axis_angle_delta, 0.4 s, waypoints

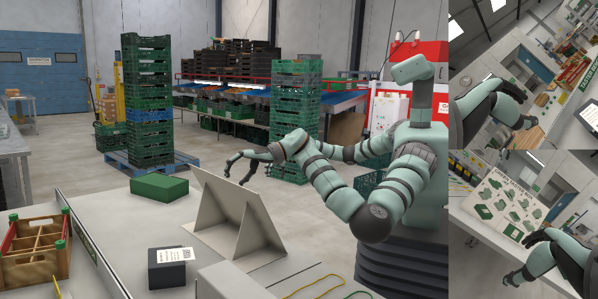R 544 -135 165, -2 32 -95, 56 79 25, 66, tips 13 0 105, 17 79 105, 4 78 105. L 479 478 347, 45 35 -82, -64 -51 -57, 37, tips 13 -15 105, 17 -64 106, 4 -64 105. Base. Camera 112 1330 655, 41 -88 -24, -90 -43 1

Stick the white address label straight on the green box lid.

right position: 0.1 0.0 -0.1; rotation: 0.77 0.61 0.19 0.1; thumb: -0.1 0.1 0.0; index: 0.0 0.0 0.0; middle: 0.0 -0.1 0.0
left position: 0.1 0.0 0.0; rotation: -0.04 0.69 0.73 0.1; gripper: 3.6; thumb: 0.0 -0.1 0.0; index: 0.0 0.0 0.0; middle: 0.0 0.0 0.0
base: -1.2 3.4 -2.2
